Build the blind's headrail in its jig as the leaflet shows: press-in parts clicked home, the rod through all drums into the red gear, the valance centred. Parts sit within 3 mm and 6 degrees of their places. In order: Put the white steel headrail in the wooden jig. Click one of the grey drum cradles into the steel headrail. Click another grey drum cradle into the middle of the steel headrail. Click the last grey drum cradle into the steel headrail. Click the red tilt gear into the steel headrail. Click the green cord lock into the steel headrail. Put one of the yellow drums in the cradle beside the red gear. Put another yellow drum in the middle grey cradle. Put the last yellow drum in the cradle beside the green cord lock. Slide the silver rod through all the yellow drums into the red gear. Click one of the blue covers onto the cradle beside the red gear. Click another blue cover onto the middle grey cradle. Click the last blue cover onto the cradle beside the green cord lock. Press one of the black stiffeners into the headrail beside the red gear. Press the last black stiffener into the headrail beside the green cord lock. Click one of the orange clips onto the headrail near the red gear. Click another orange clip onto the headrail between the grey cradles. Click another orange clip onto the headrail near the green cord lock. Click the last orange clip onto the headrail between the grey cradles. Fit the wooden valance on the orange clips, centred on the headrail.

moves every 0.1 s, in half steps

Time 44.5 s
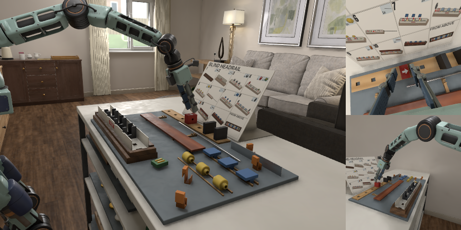C516 R517562516537591520546501411043e407474504

hold
R500520500e504512505
R502542499502498499500e510524503
R501548497
R500538496
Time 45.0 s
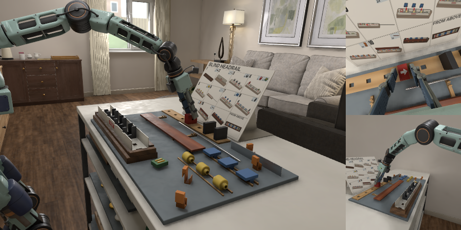C516 R517570515537590522547502412043e408477504

R497522499
R501508502500500500460
R501498502500500500460
R500500500498500501460
hold
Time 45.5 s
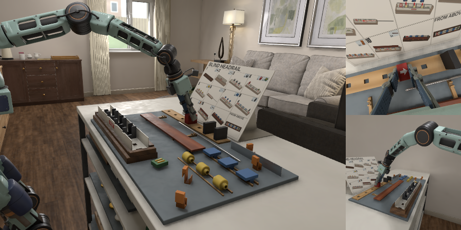C516 R517572515537590521547501412030e409479504

hold
hold
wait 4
R500496500
R498476501
R494452500
